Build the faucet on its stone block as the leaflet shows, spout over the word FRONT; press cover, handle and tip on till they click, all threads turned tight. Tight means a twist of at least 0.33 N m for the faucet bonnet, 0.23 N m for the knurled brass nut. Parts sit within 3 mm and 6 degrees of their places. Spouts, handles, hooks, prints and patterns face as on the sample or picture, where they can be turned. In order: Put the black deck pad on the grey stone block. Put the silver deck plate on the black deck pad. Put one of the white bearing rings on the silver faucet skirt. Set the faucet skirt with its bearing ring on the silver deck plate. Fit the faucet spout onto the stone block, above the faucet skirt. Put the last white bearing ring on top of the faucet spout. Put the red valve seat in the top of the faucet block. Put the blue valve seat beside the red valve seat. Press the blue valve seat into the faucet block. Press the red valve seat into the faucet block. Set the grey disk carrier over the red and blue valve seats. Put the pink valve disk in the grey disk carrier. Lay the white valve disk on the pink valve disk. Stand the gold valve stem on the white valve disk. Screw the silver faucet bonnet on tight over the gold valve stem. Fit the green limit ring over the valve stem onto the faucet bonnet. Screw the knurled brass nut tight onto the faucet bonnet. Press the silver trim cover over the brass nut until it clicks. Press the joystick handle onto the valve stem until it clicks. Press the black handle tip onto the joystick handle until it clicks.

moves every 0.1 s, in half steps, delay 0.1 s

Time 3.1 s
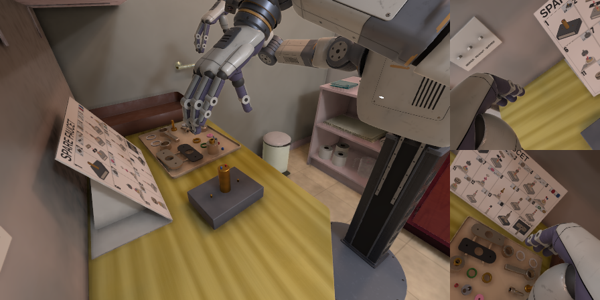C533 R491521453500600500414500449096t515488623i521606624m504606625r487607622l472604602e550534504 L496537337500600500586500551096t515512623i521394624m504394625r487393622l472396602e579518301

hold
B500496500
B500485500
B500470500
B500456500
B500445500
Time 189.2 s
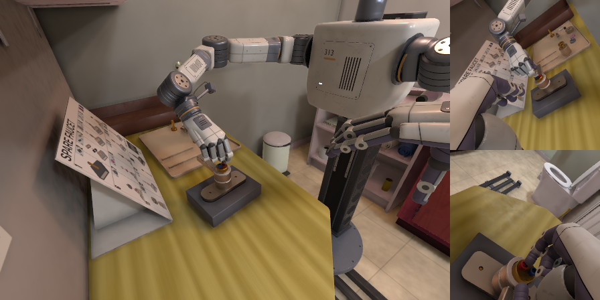C533 R490582367511599500568493427016t518528606i515574614m506543574r490540566l479539559e489525459 L553549309478595522568531434096t515512623i521394624m504394625r487393622l472396602e650542298

R500460500i501495496e502474498
Ri502492494e502484500
Ri502493495
hold
Ri500498499
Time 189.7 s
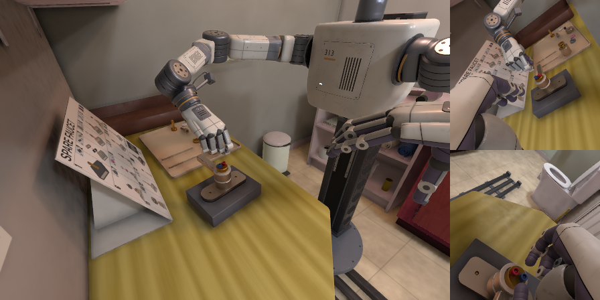C533 R490577367510599500568493427012t518528606i517567608m506543574r490540566l479539559e489522459 L553549309477595522568531434096t515512623i521394624m504394625r487393622l472396602e650543298

Ri500499500
Rt500498504i499503506
Rt500487514i497516515
R500500500t499473517i497530515
Rt498466511i499533507
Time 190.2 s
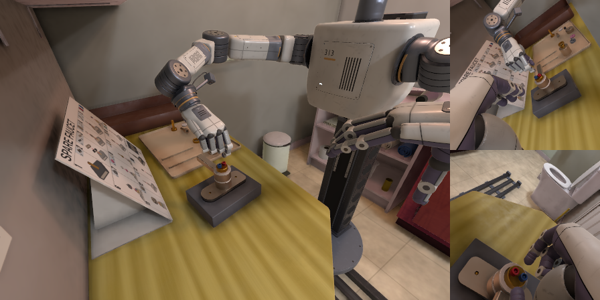C533 R490577367510599500568493427034t518515620i514584623m506543574r490540566l479539559e489522459 L553549309477595522568531434096t515512623i521394624m504394625r487393622l472396602e650542298

Rt499473503i501521501
Rt498486499i501509499
hold
hold
R497506526500508500500t500505501i500490502
R494512552500518502500t500516501i500483502
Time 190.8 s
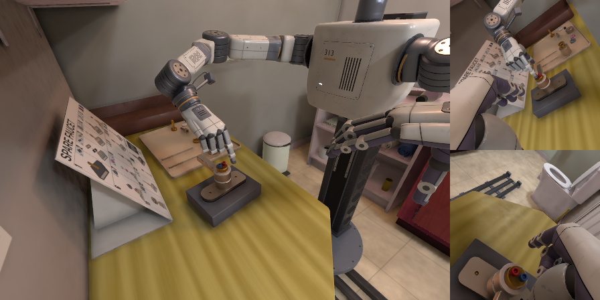C533 R491577367510599500568493427072t515488623i515606624m506543574r490540566l479539559e489522459 L553549309477595522568531434096t515512623i521394624m504394625r487393622l472396602e650543298

R489518585500530502500t500515501i500485501e491486610
R488520603500536504500t500512500i500489500e497484626
R487524615500540504500t500511500i500489500e508480640
R487526615500540504500t500512500i500489500e518484637
R487524613500542502500t500511500i500489500
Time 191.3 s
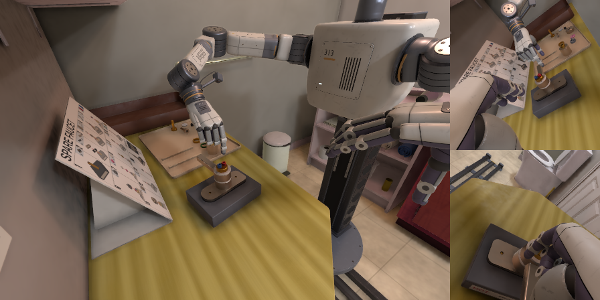C533 R488581386508600498549495413042t515507625i515584626m506543574r490540566l479539559e488519484 L553549309477595522568531434096t515512623i521394624m504394625r487393622l472396602e650543298

R487524611502540502500t500510500i500488500
R487524611502540504500t500509500i500487500
R487526613504540504500t500509500i500491500e549496614
R489524613502540504500t500510500i500493500e555512608
R489524613504540502500t500502499i500494499e563528611
